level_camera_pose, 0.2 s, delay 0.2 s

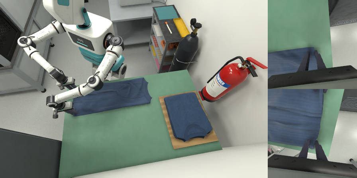R -541 1008 531, 12 99 2, -98 13 -15, 25. L -507 1009 322, 12 99 2, -98 12 -16, 25. Base. Camera 1823, -2 88 47, 100 2 0
R365752383512599502402513485025 L373752330512599502402512484025 B500500500

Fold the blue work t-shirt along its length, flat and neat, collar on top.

R367753383515599503402516485015 L375753331516599503402516484015
